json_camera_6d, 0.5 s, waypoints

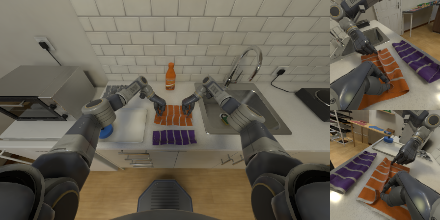R 148 28 741, 0 86 50, -100 -1 0, 0, tips 15 41 124, 16 55 125, 7 45 64, -10 43 57, -22 42 52. L -33 28 741, 0 86 51, -100 0 0, 0, tips 15 -39 126, 17 -52 126, 6 -45 64, -10 -42 57, -22 -42 51. Base. Head 0 52. Camera 1540, 0 -62 -79
{"right": {"position": [0.148, 0.028, 0.741], "rotation": [-0.007, 0.504, -0.864, -1.000, -0.007, 0.004], "gripper": 0.000, "thumb": [0.015, 0.041, 0.124], "index": [0.016, 0.055, 0.125], "middle": [0.007, 0.045, 0.064], "ring": [-0.010, 0.043, 0.057], "little": [-0.022, 0.042, 0.052]}, "left": {"position": [-0.033, 0.028, 0.741], "rotation": [-0.006, 0.509, -0.861, -1.000, -0.004, 0.005], "gripper": 0.000, "thumb": [0.015, -0.039, 0.126], "index": [0.017, -0.052, 0.126], "middle": [0.006, -0.045, 0.064], "ring": [-0.010, -0.042, 0.057], "little": [-0.022, -0.042, 0.051]}, "base": [0.000, 0.000, 0.000], "head": [-0.001, 0.900]}

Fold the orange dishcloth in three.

{"right": {"position": [0.148, 0.029, 0.748], "rotation": [-0.007, 0.526, -0.851, -1.000, -0.007, 0.004], "gripper": 0.000, "thumb": [0.016, 0.046, 0.122], "index": [0.017, 0.047, 0.122], "middle": [0.007, 0.045, 0.063], "ring": [-0.010, 0.043, 0.056], "little": [-0.021, 0.042, 0.051]}, "left": {"position": [-0.033, 0.029, 0.748], "rotation": [-0.006, 0.523, -0.852, -1.000, -0.004, 0.005], "gripper": 0.000, "thumb": [0.016, -0.051, 0.122], "index": [0.018, -0.041, 0.122], "middle": [0.006, -0.045, 0.064], "ring": [-0.010, -0.042, 0.057], "little": [-0.022, -0.042, 0.051]}, "base": [0.000, 0.000, 0.000], "head": [-0.001, 0.900]}
